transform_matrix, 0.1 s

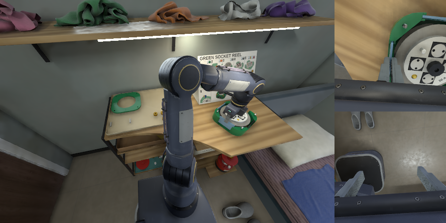R 329 -348 842, 0 0 -100, 0 -100 0, 110. L 371 375 847, 0 -1 -100, 89 45 0, 3. Base. Head 78 47. Camera -13 78 1309, 14 67 -73, 98 -20 0
right matrix: 1.000 0.000 -0.002 0.329 0.000 -1.000 0.001 -0.348 -0.002 -0.001 -1.000 0.842; gripper: 0.110
left matrix: -0.447 0.894 0.004 0.371 0.894 0.447 -0.007 0.375 -0.009 0.001 -1.000 0.847; gripper: 0.003
base: 0.000 0.000 0.000
head: 1.370 0.821

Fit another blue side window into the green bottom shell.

right matrix: 1.000 0.000 -0.001 0.329 0.000 -1.000 0.001 -0.348 -0.001 -0.001 -1.000 0.842
left matrix: -0.448 0.894 0.004 0.371 0.894 0.448 0.000 0.375 -0.002 0.004 -1.000 0.840; gripper: 0.000
head: 1.369 0.821
